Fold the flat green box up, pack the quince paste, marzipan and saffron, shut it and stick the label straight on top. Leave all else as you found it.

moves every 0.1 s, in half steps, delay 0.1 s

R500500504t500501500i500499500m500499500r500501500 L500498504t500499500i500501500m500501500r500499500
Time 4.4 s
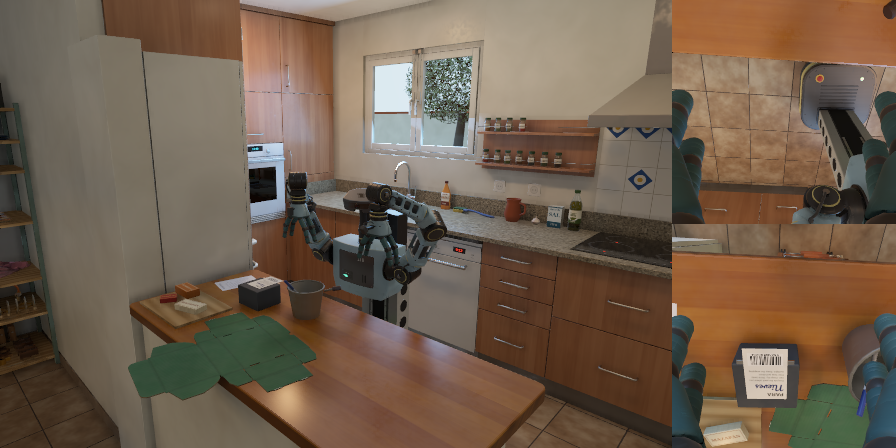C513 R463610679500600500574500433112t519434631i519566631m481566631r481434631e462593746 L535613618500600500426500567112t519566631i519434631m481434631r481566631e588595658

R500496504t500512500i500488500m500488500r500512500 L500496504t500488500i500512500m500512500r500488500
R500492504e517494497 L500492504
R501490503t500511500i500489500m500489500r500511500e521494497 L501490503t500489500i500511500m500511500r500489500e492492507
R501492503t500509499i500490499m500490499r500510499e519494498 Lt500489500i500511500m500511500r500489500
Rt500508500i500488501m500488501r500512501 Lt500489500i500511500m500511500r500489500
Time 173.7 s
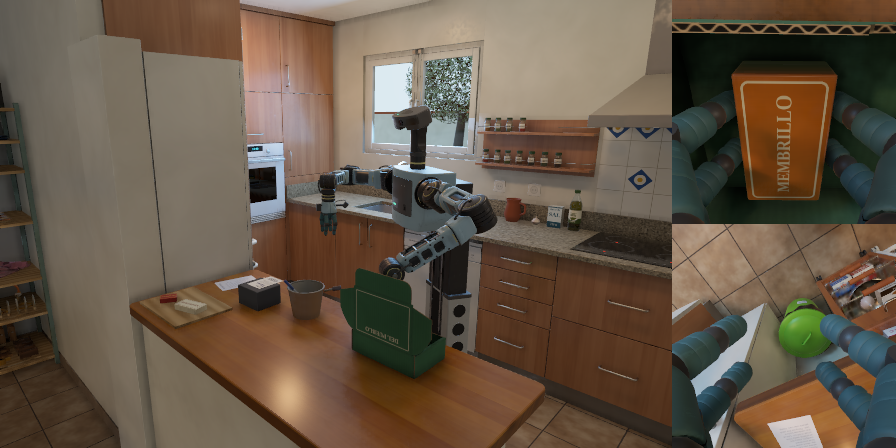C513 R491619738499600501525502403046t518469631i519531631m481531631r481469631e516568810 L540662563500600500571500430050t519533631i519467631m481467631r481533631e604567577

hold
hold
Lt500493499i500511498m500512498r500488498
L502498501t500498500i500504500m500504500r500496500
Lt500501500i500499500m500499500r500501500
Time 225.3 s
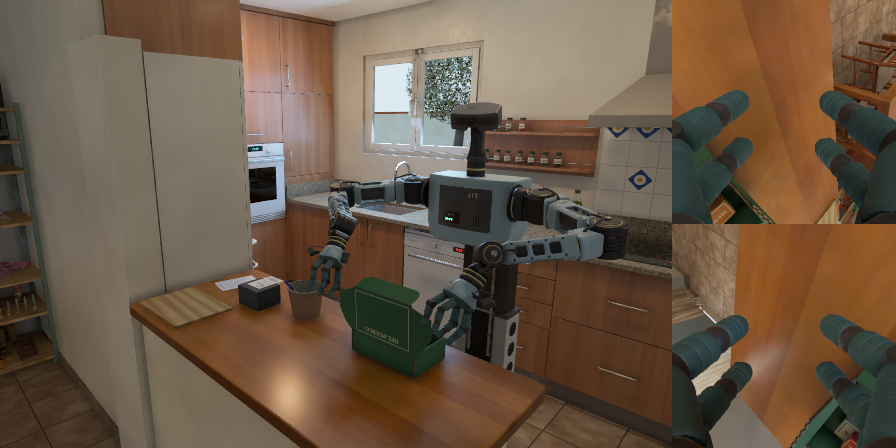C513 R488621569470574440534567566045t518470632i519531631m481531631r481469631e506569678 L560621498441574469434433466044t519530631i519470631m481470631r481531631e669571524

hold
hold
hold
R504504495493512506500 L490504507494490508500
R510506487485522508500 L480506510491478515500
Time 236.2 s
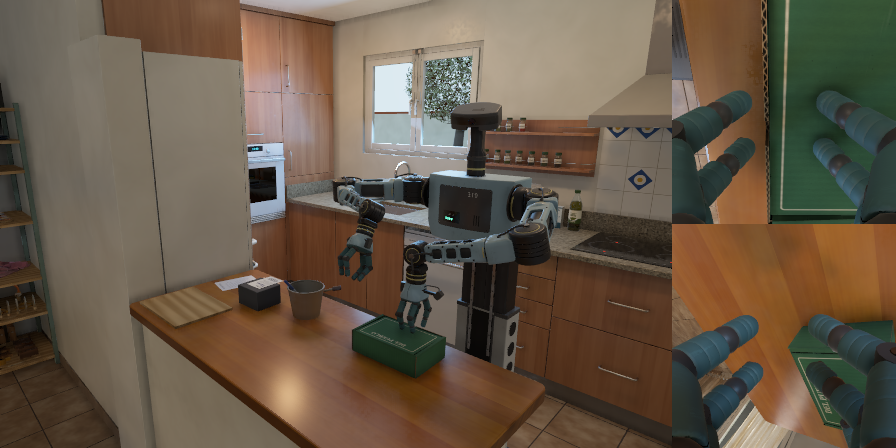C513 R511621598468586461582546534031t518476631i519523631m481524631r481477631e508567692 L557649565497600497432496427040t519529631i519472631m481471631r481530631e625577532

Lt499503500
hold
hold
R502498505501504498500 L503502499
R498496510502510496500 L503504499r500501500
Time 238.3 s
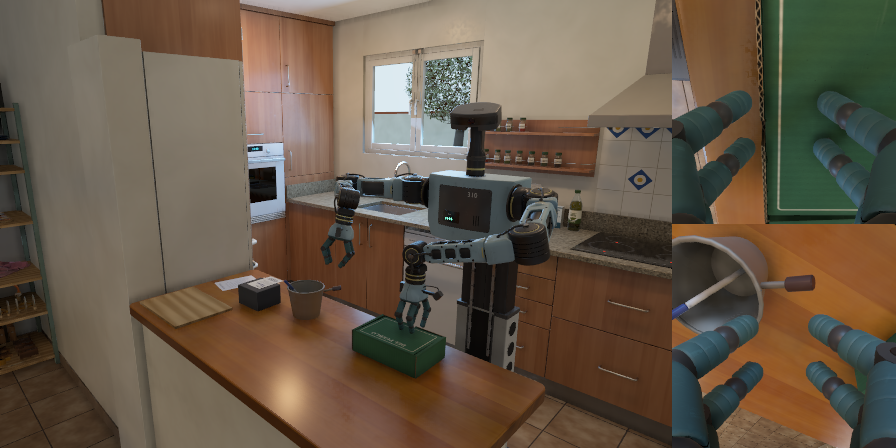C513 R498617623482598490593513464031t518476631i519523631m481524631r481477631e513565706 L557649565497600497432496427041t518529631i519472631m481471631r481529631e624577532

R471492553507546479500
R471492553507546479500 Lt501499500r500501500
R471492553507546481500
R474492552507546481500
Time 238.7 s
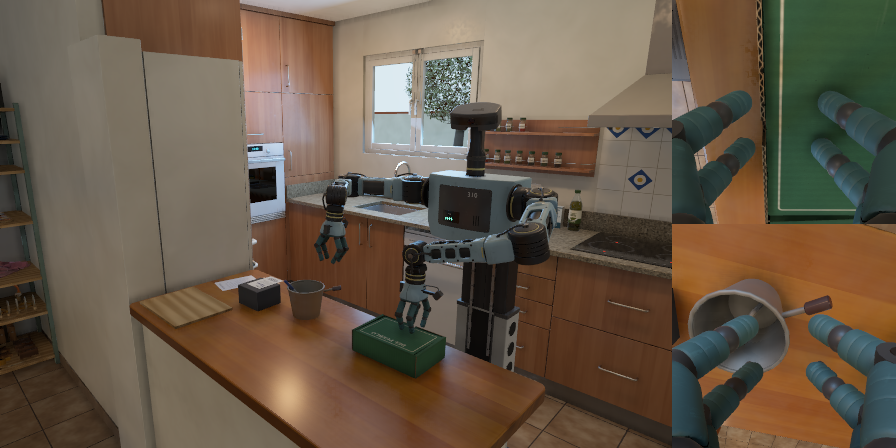C513 R494616631491600496584505445031t518476631i519523631m481524631r481477631e514564708 L557649565497600496432496427041t518529631i519472631m481471631r481528631e624577532

R481494542505538485500 Lr500501500
R490496526
Lr500502500
hold
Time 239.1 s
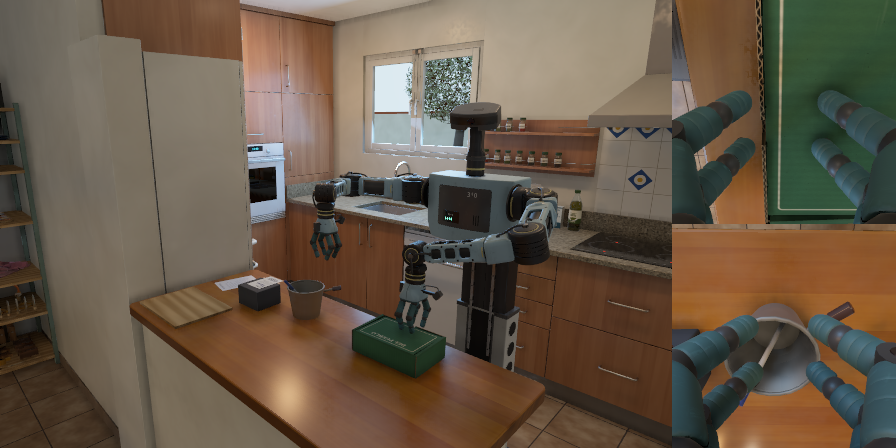C513 R490616638500600500570500429031t518476631i519523631m481524631r481477631e515564710 L556649565497600497432496427041t519529631i519472631m481471631r481528631e624577532

Lt500499500
Lr500500501
R503498499 Lt500502500i500497500m500497500r500502500
R493502506496508500500 L507482494
R480506515489520499500 L510450487m500498500
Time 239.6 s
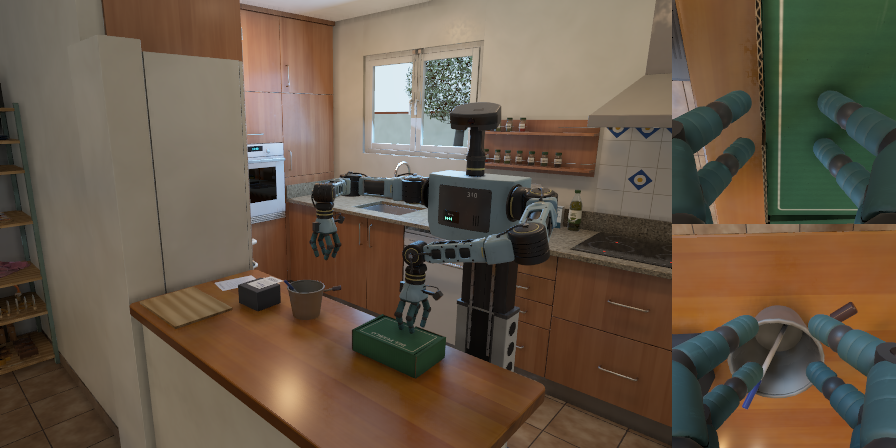C513 R489616639500600500569500428031t518476631i519523631m481524631r481477631e515564710 L557649565497600497432496427042t519529631i519471631m481470631r481530631e624577532

R466510526482532500500 L521428459
R460512534478540501500 L536422427503500499500
R456514537477544502500 L551434396
R456514537477546502500 L557446377504502497500
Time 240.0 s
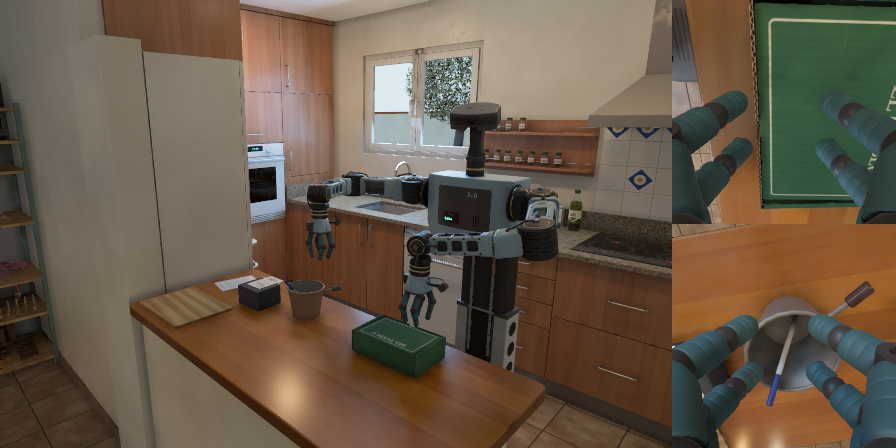C513 R483618643500599490554491416031t518476631i519523631m481524631r481477631e519564716 L561638556498600498432497427045t519531631i519469631m481469631r481531631e632572527

R454514536477546502500 L563456366e586474472
R453514535476546500500 L561460365502500496500e581474478
R452516537476546500500 L550468393502500496500
R454516538476546500500 L530480435
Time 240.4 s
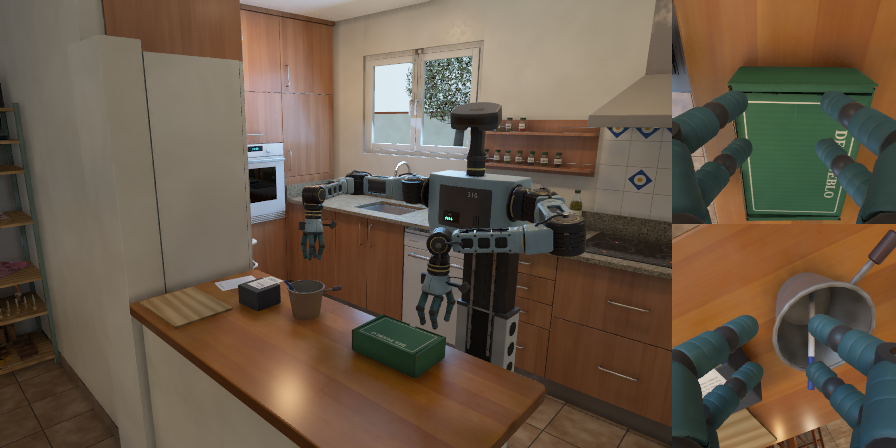C513 R475620648496597478532480407031t518476631i519523631m481524631r481477631e523564722 L570632536499600500432499427045t519531631i519469631m481469631r481531631e646568523

R454514538477546502500 L516490470
R454514538477546502500
R454516538477546502500
R454516536475546502500
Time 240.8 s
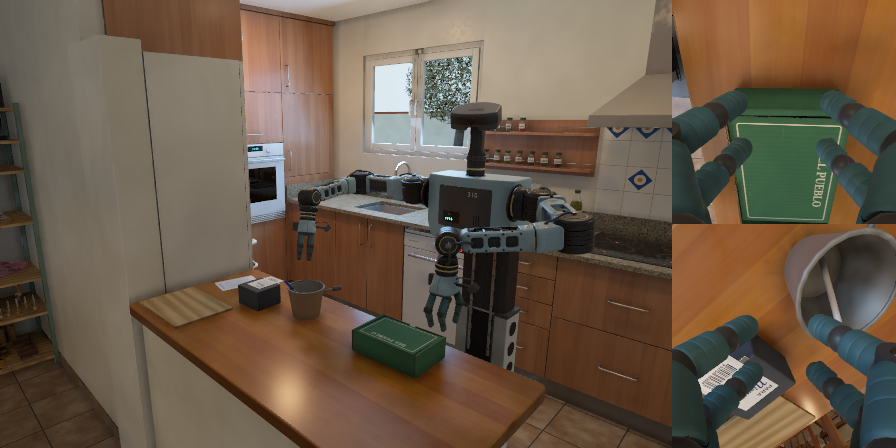C513 R468622652490594469512470405031t518476631i519523631m481524631r481477631e526564725 L571631532500600500432500427045t519531631i519469631m481469631r481531631e647567523

R454514536475546502500
R457514535475544502500e517506515 Le496500503
R456514537477546502500
R457514535477546502500
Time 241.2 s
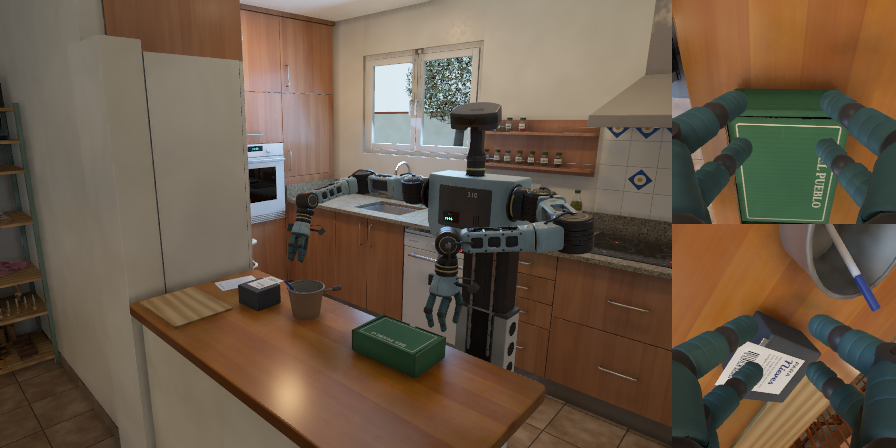C513 R461625658481590460489458410031t518476631i519523631m481524631r481477631e530564728 L571631532500600500432500427045t519531631i519469631m481469631r481531631e647567523

R454514536478546501500
R454516536476546500500
R455516534476546500500
R455516534477546502500
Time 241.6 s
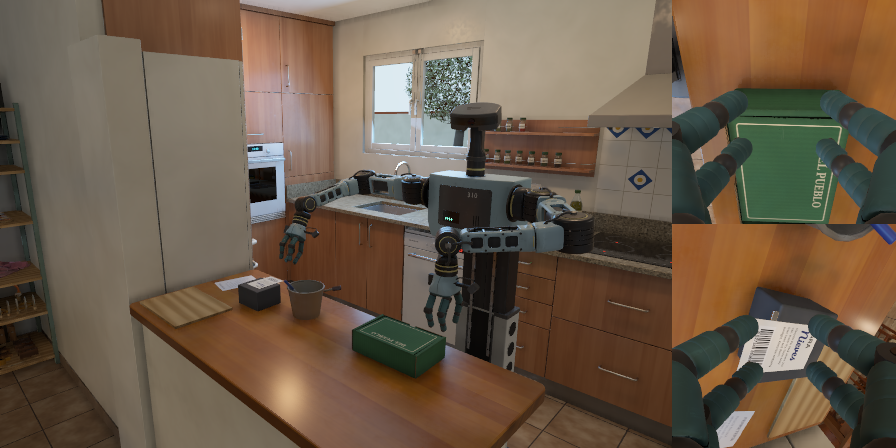C513 R453627663471584455468447421031t518476631i519523631m481524631r481477631e531564730 L571631532500600500432500427045t519531631i519469631m481469631r481531631e647567523

R455514534477544502500
R455514534477544502500
R467510529481536502500
R481506518
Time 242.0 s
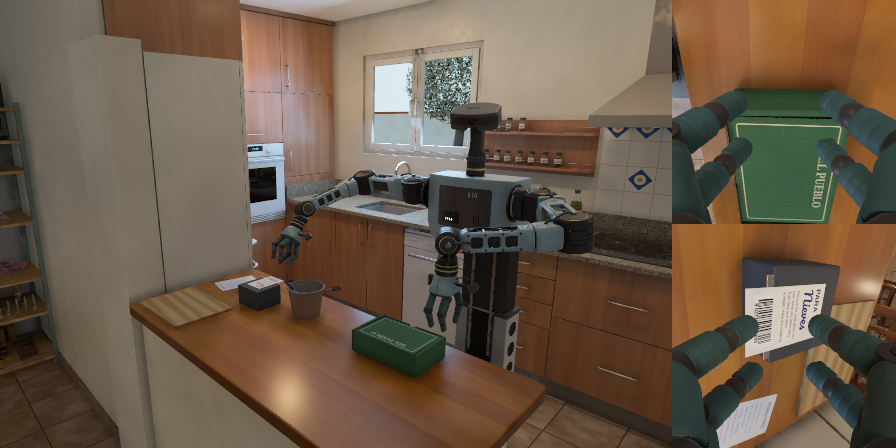C513 R445630668459578453451438439031t518476631i519523631m481524631r481477631e532564730 L571631532500600500432500427045t519531631i519469631m481469631r481531631e647567523

hold
hold
hold
R503498499500500500500
hold
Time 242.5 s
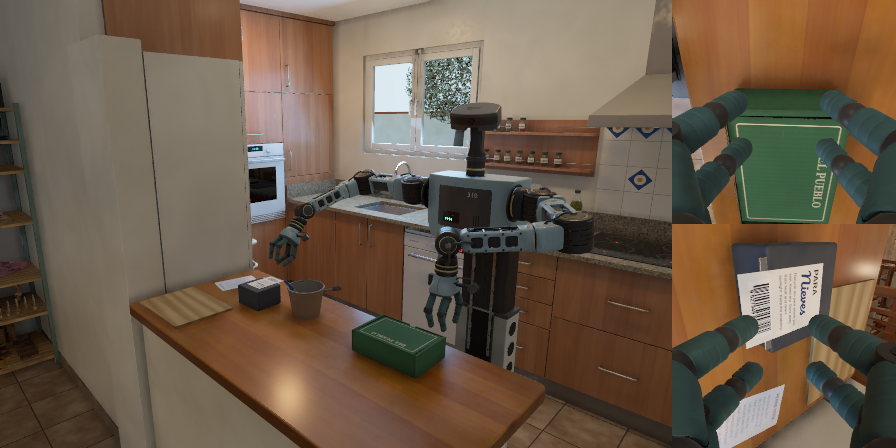C513 R443631670455577454447436444031t518476631i519523631m481524631r481477631e532564730 L571631532500600500432500427045t519531631i519469631m481469631r481531631e647567523

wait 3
R504536497t500501500i500499500m500498500r500502500
R502572496t500505499i500493498m500493498r500507498
R503590495t500503500i500497500m500497500r500502500
R500582496t500504499i500494499m500494499r500506499 L503500499
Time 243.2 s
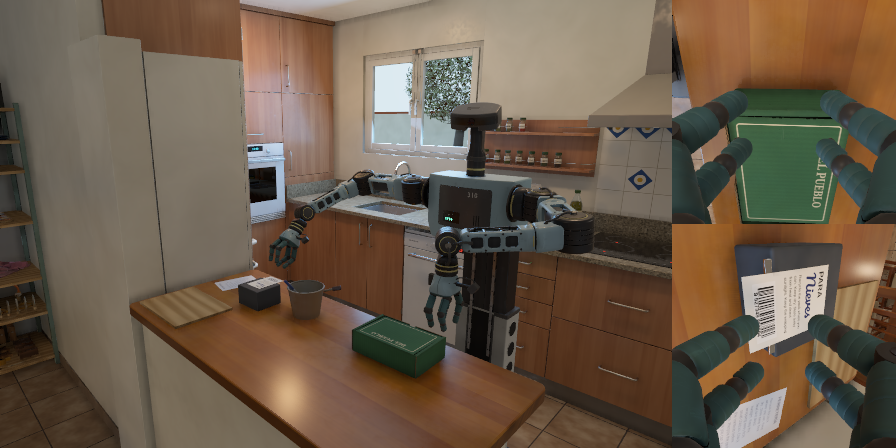C513 R443635669456577453447436444029t518477631i519522631m481522631r481478631e531565729 L572631532500600500432500427045t519531631i519469631m481469631r481531631e647567523

R500560496t500499500i500501500m500501500r500500501
R496540494t500500501i500501501m500501501r500499501
R494522489t500499501m500502501
R488512483r500498500
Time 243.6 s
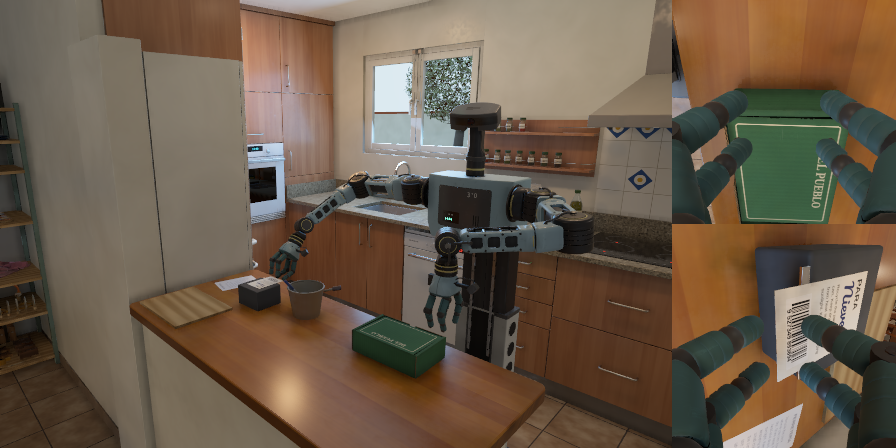C513 R442647668456577453447436444024t518479631i519520631m481520631r481481631e526567725 L571631532500600500432500427045t519531631i519469631m481469631r481531631e647567523

R479506475
R473502468
R478500472
hold
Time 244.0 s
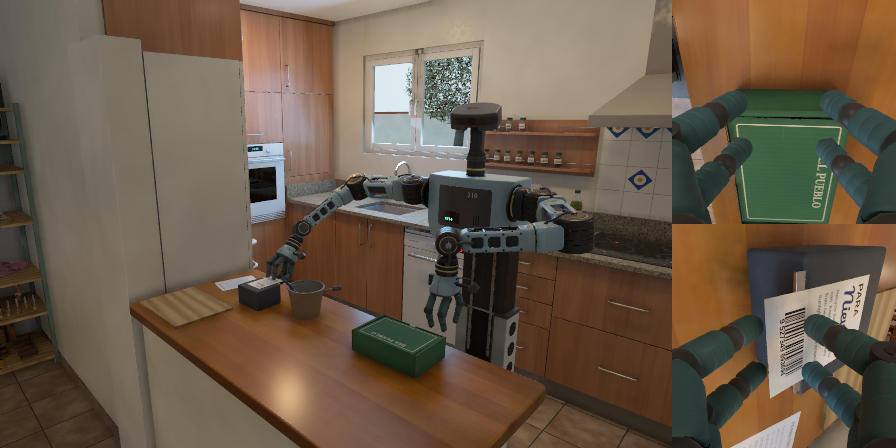C513 R439648665456577453447436444025t518479631i519520631m481521631r481480631e523568721 L572631532500600500432500427045t519531631i519469631m481469631r481531631e647567523

hold
hold
hold
hold
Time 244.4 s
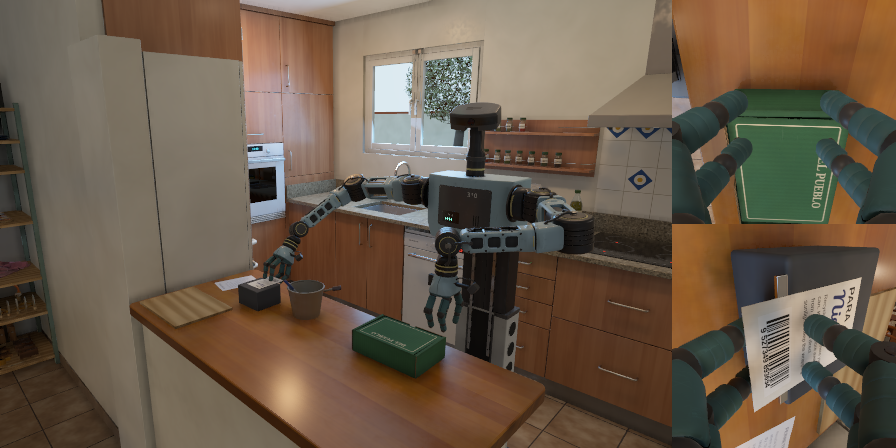C513 R438648663456577454447436444025t518479631i519520631m481521631r481479631e522568720 L572631532500600500432500427045t519531631i519469631m481469631r481531631e648567523

R504496502t500506500i500494500m500494500r500505500
R506496505
R508494506t500506500m500494500r500505500
R510494507t500506500i500494500m500494500r500505500
